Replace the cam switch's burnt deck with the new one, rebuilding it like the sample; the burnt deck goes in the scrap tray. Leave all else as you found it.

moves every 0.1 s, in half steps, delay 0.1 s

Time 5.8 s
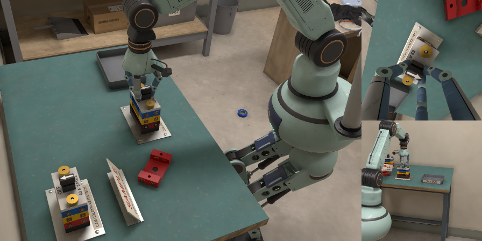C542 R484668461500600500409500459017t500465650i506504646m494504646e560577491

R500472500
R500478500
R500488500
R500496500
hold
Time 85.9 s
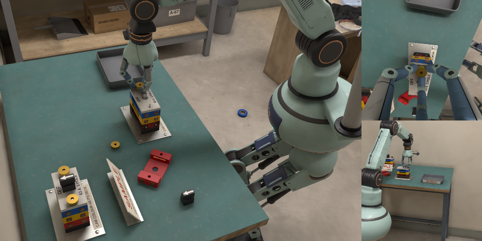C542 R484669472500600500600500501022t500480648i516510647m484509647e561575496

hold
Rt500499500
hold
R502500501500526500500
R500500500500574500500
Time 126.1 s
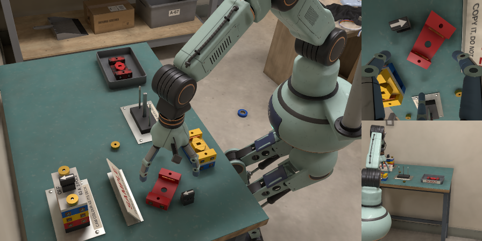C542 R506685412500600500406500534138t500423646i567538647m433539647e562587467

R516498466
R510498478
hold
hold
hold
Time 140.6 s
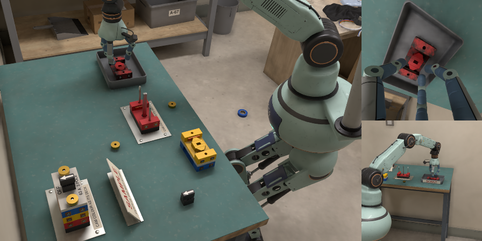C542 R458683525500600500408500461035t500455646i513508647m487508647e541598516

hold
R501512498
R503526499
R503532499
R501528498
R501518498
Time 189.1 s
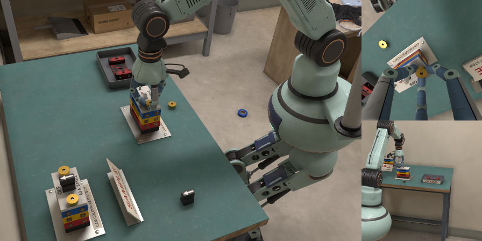C542 R492669453502600499428501431019t500482647i513510647m485508646e563575489

R504500497504618497500
R504500497502616496500
R502500496501618498500i491491494m510494495
R503500495503618499500
R503500495503618499500
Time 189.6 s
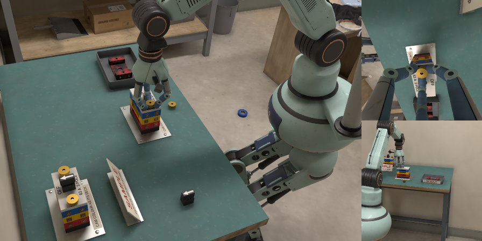C542 R492669453502600498406503533019t500483647i514510647m485509646e563575489

R502500496503618499500
R502500496504616497500
R500500496502618496500t499508496m512493494
R500500496501618498500
R500500496503618499500
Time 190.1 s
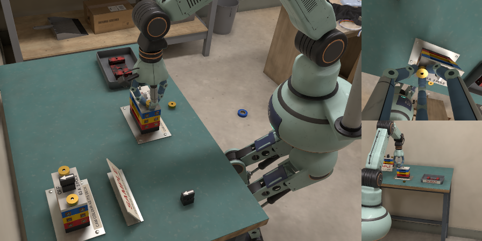C542 R492670453503600499486502599019t500483646i515510646m485510647e563575489

R500500496503618499500
R499502497503610499500
R499500497503570499500
R499500497501526498500t499508496i488494494m510492494
hold
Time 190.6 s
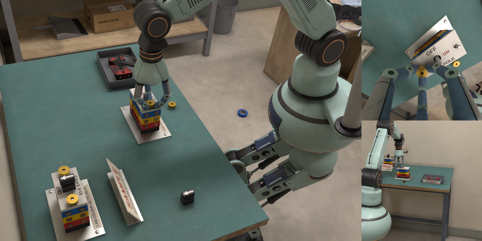C542 R492670453502600499572499569019t500483646i516509647m487510646e563575489

hold
Rt499506497i491495496m507494496
Rt500502499i497498499m503498499
Rt500499500i501500500m499501500
Rt500497500i503501500m497502500
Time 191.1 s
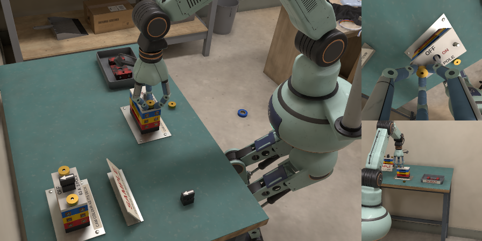C542 R492670453503600499574499567020t500482646i516510647m486510646e563575489

Rt500495500i504502500m496502500
Rt500496500
Rt500498500m498501500
Ri502501500
R500502500499492502500
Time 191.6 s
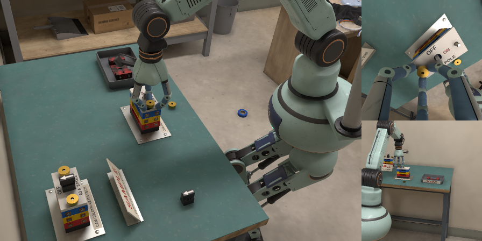C542 R492669452503600498574499567029t500477646i520512647m482512647e563575489

R500502500499452502500i502501500
R500500500497408501500
R497502501497386501500i504498501
R499502502497380501500
R500500500497380501500i501499500m499500500
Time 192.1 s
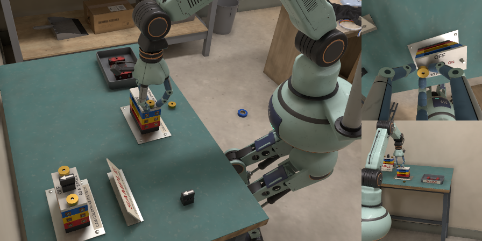C542 R492670452502600499527501596030t500477646i521513646m482512647e563575489

R500502500496382500500i500499500
R500502500496382500500
R500500500496382503500
R500500500496382503500
R500500500497380501500m499501500
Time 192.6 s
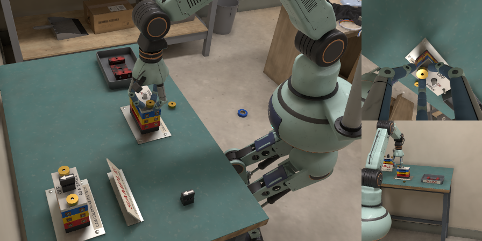C542 R492670453502600498426503568030t500477646i521512646m481512647e563575489

R500500500497382501500
R500502500497382501500i499500500
R498502499497384501500
R498502499496382500500
R500500500496382500500
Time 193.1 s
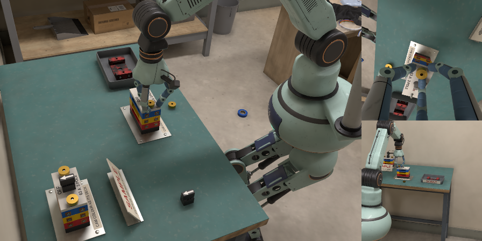C542 R492670453502600499406501465030t500477646i520512646m481512646e563575489

R500500500496382503500
R500500500496380503500
R500500500497382501500
R500500500497382501500
R500502500496382503500t500499500m499500500
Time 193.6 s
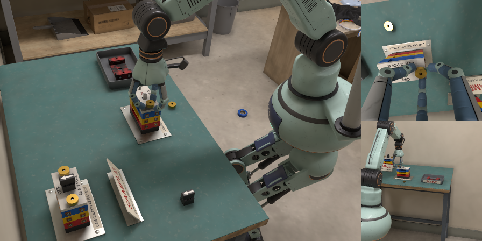C542 R492669453502600498488499401030t500477646i520512646m481513646e563575489

R500500500496382503500
R500500500497382501500
R500502500497382501500
R500500500496382503500m500499500
R500500500496382503500
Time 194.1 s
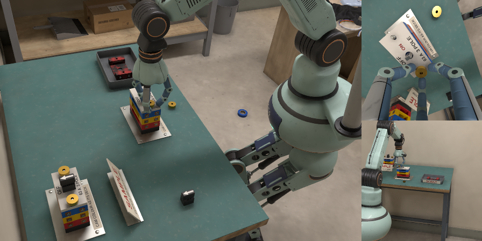C542 R492670453503600498583497445031t500477646i520512646m480513646e563575489

R500500500497388501500
R500500500497432501500
R500500500499474502500
hold
hold
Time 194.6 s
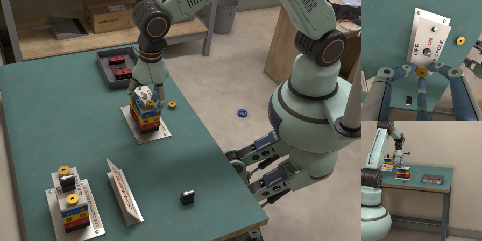C542 R492670453502600498599498517031t500477646i520512646m480512646e563575489

Rt500504500i496498500m504498500
hold
Rt500504500i496498500m504498500
Rt500504500i501500500m504497500
Rt500499500i501500500m504497500
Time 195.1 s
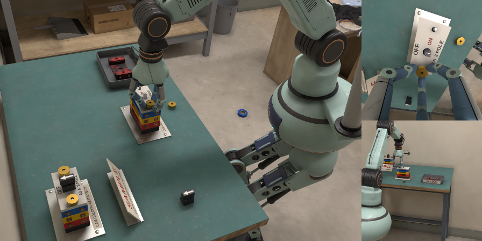C542 R492670453502600498599498516024t500480646i517510647m483510646e563575489

Rt500499500m504497500
Rt500502499i498499499m501499499
Rt500506498i494496497m505497497
R500502500500508500500
R500502500501548498500i494496498m506497497
R500500500502592496500t500505498i493496497m506496496
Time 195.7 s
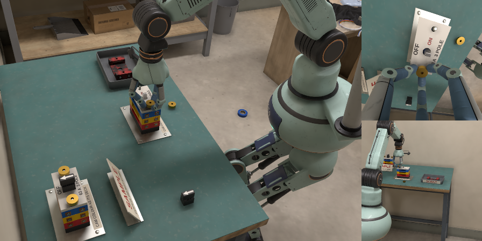C542 R492670453502600498599498514020t500482646i517510646m486508646e563575489

R500500500504614497500t500506498m506495497
R500500500504618497500i492497497
R502500501503618499500t500507497i491497496m507494496
R502502501504620497500t500509496i490496495m508494495
R502502501504618497500m509493495
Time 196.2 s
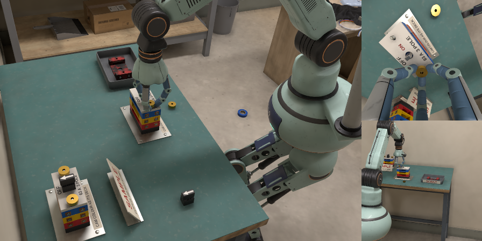C542 R492670453502600498566497425019t500481646i516509646m487508646e563575489

R503502499504620497500i492495496m510494495
R503500499504618497500
R503500499502618496500
R504500497501620498500
R505500498503620499500
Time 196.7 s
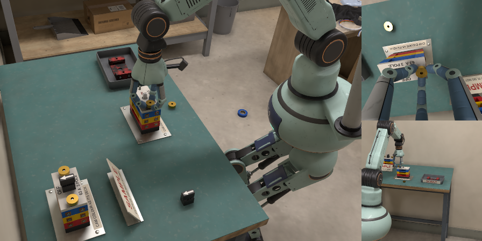C542 R491670453502600498454499411019t500482646i515510645m486508646e563575489

R504500497504618497500
R504502495502618496500
R504502495502620496500m509493495
R504502495504620497500
R503502495504618497500
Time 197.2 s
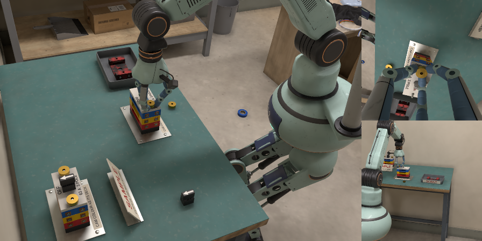C542 R492670453502600498401502490019t500482646i515510645m486509646e563575489

R503502495501616498500
R502502496501618498500
R502502496503618499500i493494497m509490495
R500502496503618499500
R500502496501618498500
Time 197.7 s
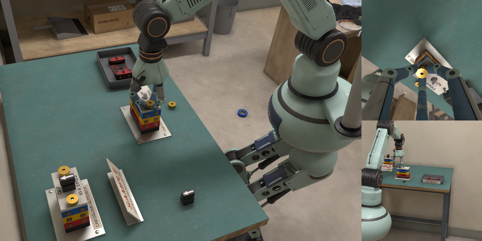C542 R492670453502600499456502590019t500483646i515510646m486510646e563575489

R500502496501616498500
R500502496504620497500
R500502496504618497500
R500502496503610499500
R499502497500568500500i492496496m510490493
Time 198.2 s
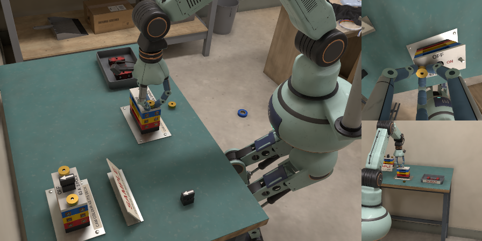C542 R492670453502600499550500587019t500483646i516509646m486509646e563575489

R499502497500528500500
Rm509490494
hold
R499502497498498499500t500506497i494497497m506493496
Rt500502499i498499499m502498499
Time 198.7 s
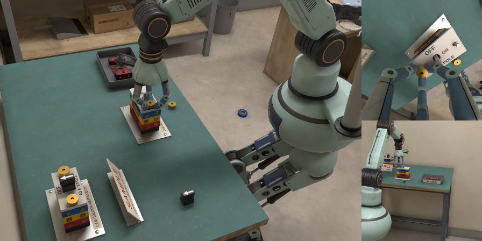C542 R492670453502600499575499567019t500483646i516510646m487509646e563575489

Rt500499500i501500500m499500500
Rt500497500i503501500m497501500
Rt500496500i503501500m497501500
hold
hold
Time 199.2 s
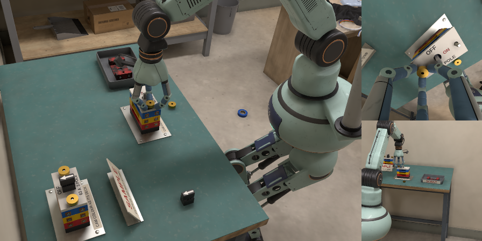C542 R492670452502600498574500567025t500480646i518512645m484511646e563575489

Ri502501501
R500502500500492500500t500498501
R500502500499452502500
R500502500497406501500i503500501
R497502501497386501500t500499500
R496502500497382501500t500501500i505498501
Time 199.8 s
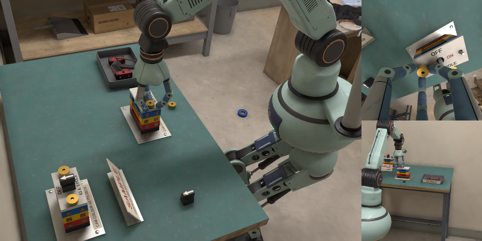C542 R493670452502600499547500588028t500477646i516515646m483511646e563575489

R498502499496380500500i503498501m499501500
R500502500496380500500
R500502500496382503500m499501500
R500502500496382503500
R500502500497382501500
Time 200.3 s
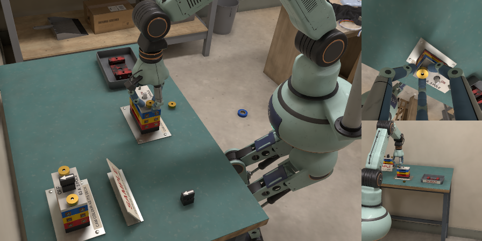C542 R492670453502600499443502582028t500478646i520512646m482512646e563575489

R500502500497382501500i502500500
R500502500496380500500
R500502500496380500500i501500500
R496504500497380501500i498500500
R496504498497382501500m501503500
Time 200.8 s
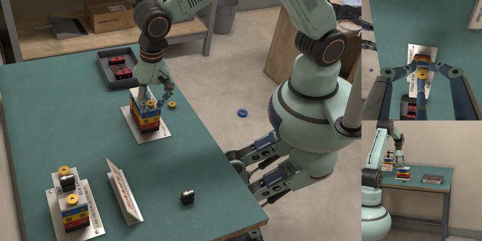C542 R493669453502600498401502485029t500478646i521512646m481510646e563575489

R501502498497382501500i498500500m500503500
R500502500495384502500
R500502500495380502500m499503501
R500502500497382501500
R500502500497382501500
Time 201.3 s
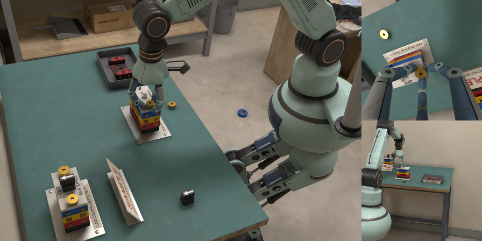C542 R492670453502600498468499405028t500479646i519512646m482513646e563575489

R500502500496382503500t500499500
R500502500496382503500
R498502499497382501500
R498502499497382501500m500499500
R500502500496380503500
